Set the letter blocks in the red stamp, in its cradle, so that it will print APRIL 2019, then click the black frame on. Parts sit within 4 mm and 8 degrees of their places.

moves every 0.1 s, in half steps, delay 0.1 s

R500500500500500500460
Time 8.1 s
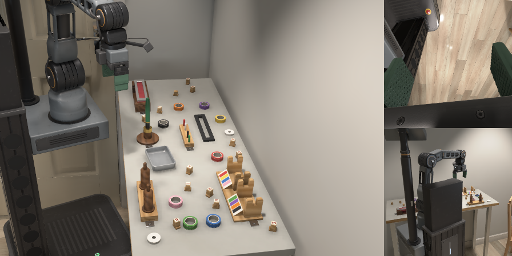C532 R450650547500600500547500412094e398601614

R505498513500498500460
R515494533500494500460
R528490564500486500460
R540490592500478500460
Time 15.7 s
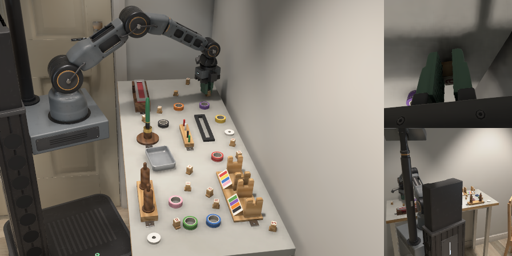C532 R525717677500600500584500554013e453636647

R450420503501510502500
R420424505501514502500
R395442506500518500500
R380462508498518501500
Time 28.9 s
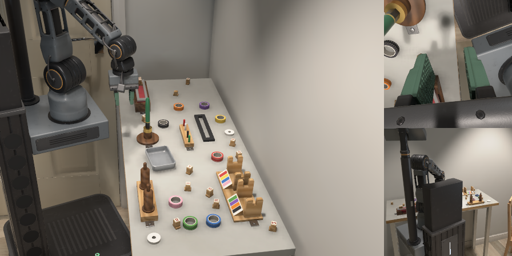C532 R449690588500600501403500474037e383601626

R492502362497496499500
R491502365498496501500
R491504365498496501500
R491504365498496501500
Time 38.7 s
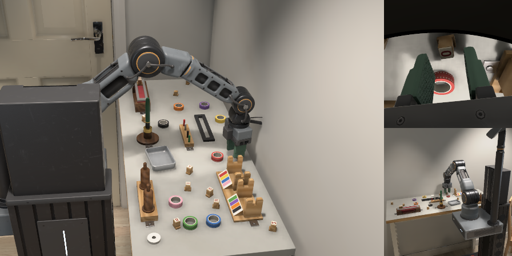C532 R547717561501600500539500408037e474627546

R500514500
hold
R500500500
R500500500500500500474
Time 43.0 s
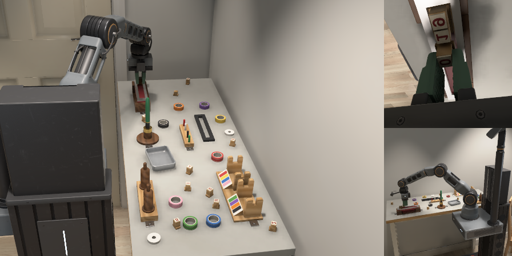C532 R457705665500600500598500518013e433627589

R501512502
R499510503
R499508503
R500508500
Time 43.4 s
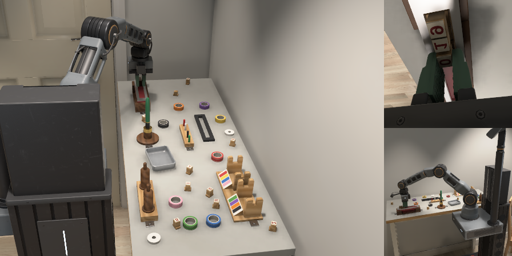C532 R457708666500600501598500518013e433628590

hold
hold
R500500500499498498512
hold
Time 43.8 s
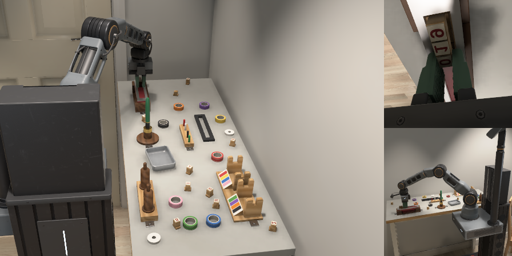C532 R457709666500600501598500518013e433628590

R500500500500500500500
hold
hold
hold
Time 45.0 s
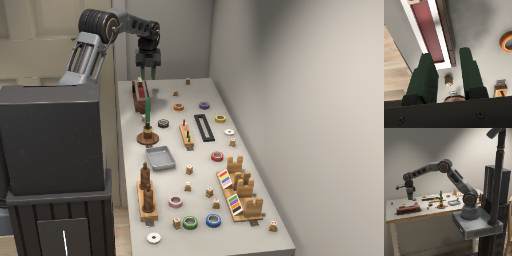C532 R468695652500600501599500516033e435619580

R586496391498506501500
R585500389498508501500
R583502390499508498500
R581500386499508498500
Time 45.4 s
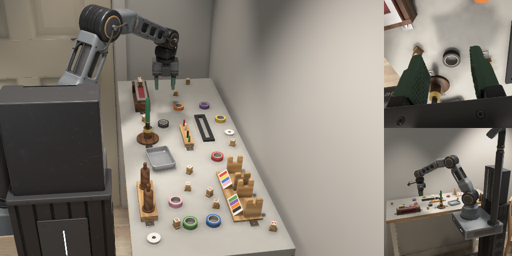C532 R486694629499600501599500511049e439612567

R580500385497508499500
R578500386497510499500
R578500386500510500500
R577500382500510500500
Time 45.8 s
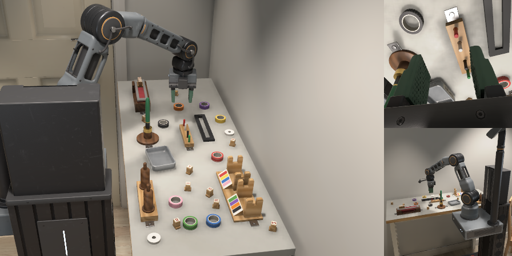C532 R504694602500600501600500503049e443608555

R574500381497508499500
R572500382497508499500
R572500382499510498500
R570502379500510500500
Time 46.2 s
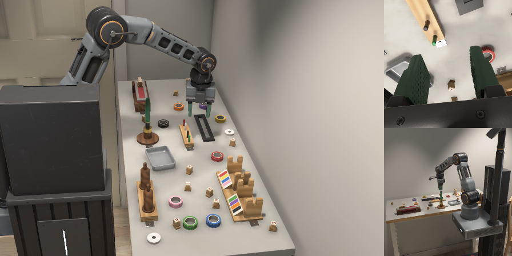C532 R517694580500600501600500498049e446608549

R568502378498510501500
R567500376497510499500
R565500377499510498500
R564500375499510498500
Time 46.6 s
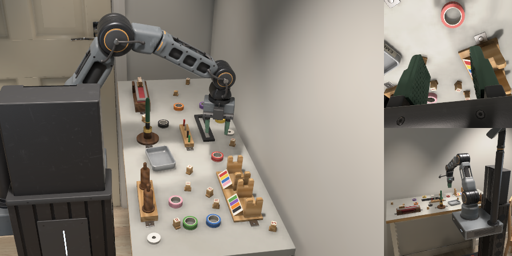C532 R531694554500600501600500491049e453610541

R564502375497508499500
R561502374498508501500
R559502373500508500500
R556500372499508498500
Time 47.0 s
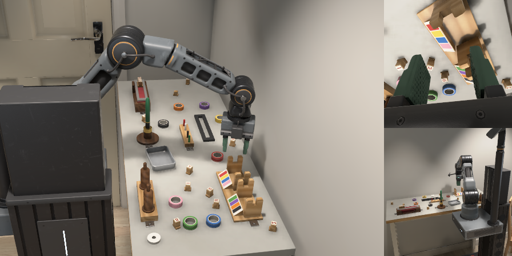C532 R543694527500600501599501484049e462616533

R554500373499508498500
R553502372497508499500
R551508372498508501500
R549520376500506500500
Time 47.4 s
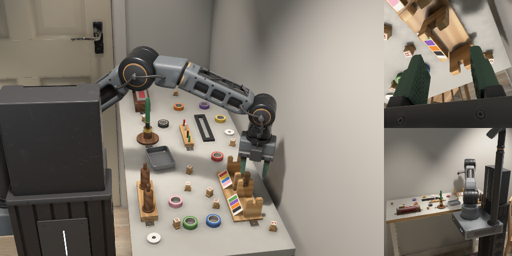C532 R554694501500600500598500479049e472626522

R545536382499504498500
R537562405499504498500
R526580433
R517578462
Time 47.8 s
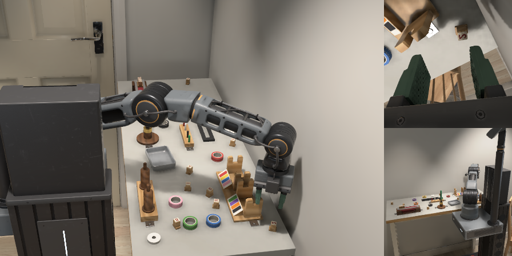C532 R563705477500600501597500475049e484650507

R510560484
R504532498
hold
R501500502
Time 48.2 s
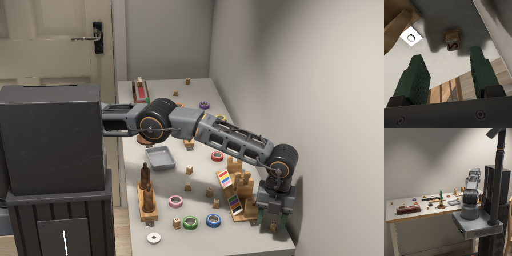C532 R564713475500600500597500475049e486655506

hold
hold
R499512498500498500494
R499524498
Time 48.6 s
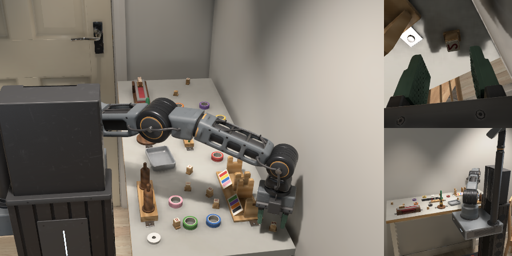C532 R564713475500600500597500475049e486655506

R499528498500498500500
R500522500
R500512500
hold
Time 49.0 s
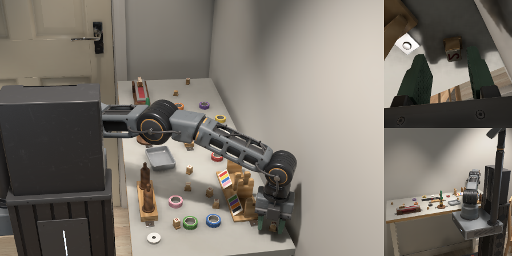C532 R564719474500600500597500477043e486657506

hold
R498500501500500500460
R498500501500500500460
R500500500500500500460
hold
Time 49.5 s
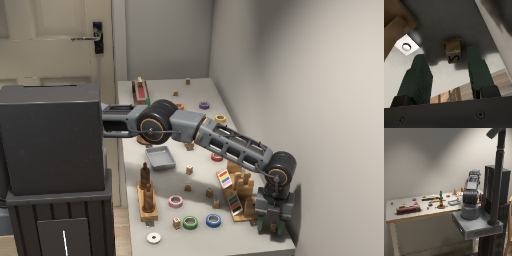C532 R564719474500600500597500477043e486656506

R500500500500500500462
hold
hold
hold
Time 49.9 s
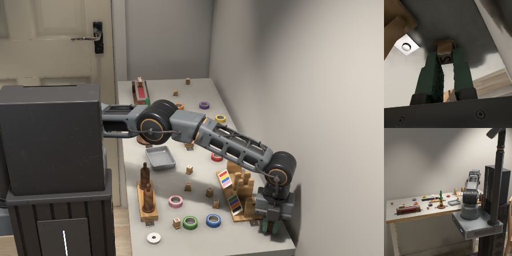C532 R564719474500600500597500477014e486657506

hold
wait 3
R500476500
R499448503
R493414513
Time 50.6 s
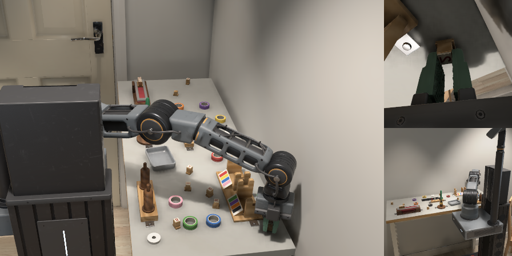C532 R564717474500600500597500477013e486656506

R484396526
R471394549
R458412571501498502500
R446442593501496502500
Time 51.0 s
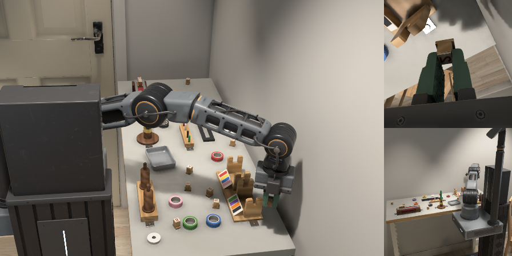C532 R561698480501600500597499476013e481642510

R441470604501496502500
R436488612500494500500
R434496617500492500500
R432500621501492502500
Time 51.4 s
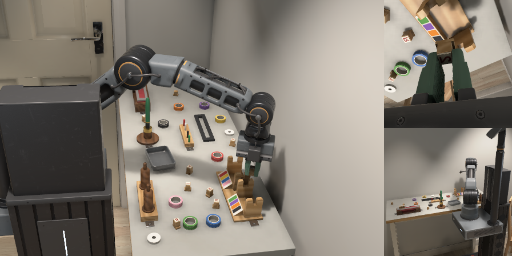C532 R549689501501600500598499480013e468622521

R430500621501492502500
R431500619501492502500
R432500621501492502500
R433500620501492502500
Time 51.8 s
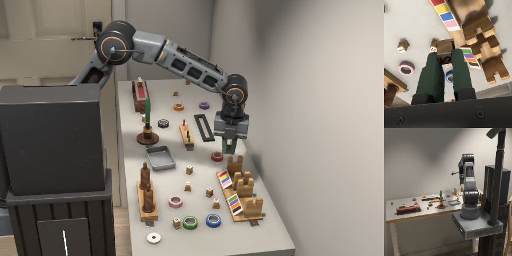C532 R534689526500600500599500486013e455611531

R433500620502490499500
R432500621502490499500
R431500623501490502500
R432500622501490502500
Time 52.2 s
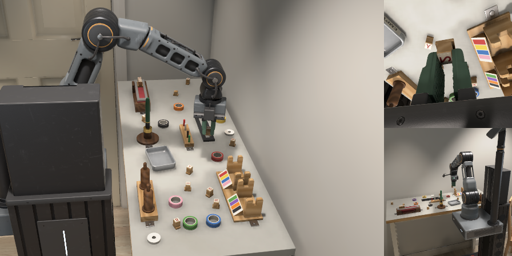C532 R520689551501600500600499492013e443606538

R432500622501490502500
R432500621503490501500
R432500622503490501500
R432502622501490502500
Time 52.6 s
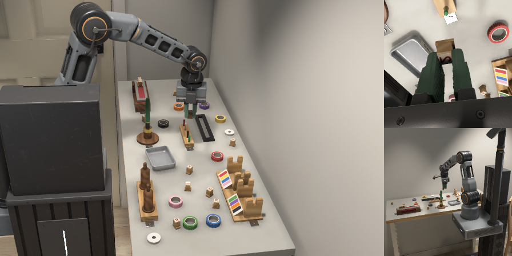C532 R506689576500600500600500499013e436604543

R432502622500492500500
R432500622500492500500
R432500622503490501500
R432500622503490501500
